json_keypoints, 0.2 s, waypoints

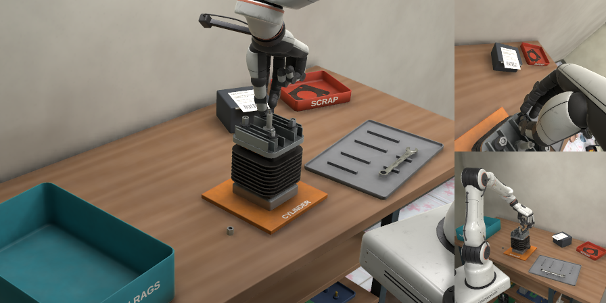R 547 167 214, -1 1 -100, 66 -75 -1, 13, tips 21 49 177, 34 83 178, 9 84 178, -14 58 94, -31 56 84. Base. Camera -661 964 904, 75 -44 -49, -49 -87 2
{"arm": {"points": [548.5, 166.1, 334.1, 535.9, 179.2, 214.4, 558.0, 154.1, 214.0], "thumb": [21.1, 48.9, 176.8], "index": [33.6, 83.3, 177.6], "middle": [9.1, 83.9, 178.0], "ring": [-14.2, 57.5, 93.7], "little": [-30.7, 55.6, 84.4]}, "base": [0.0, 0.0, 0.000]}

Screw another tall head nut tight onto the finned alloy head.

{"arm": {"points": [545.0, 164.8, 334.5, 530.2, 173.1, 214.5, 560.2, 159.0, 214.4], "thumb": [21.0, 48.8, 176.8], "index": [33.6, 83.0, 177.6], "middle": [9.1, 84.0, 178.3], "ring": [-13.7, 57.6, 93.0], "little": [-30.5, 55.6, 84.3]}}
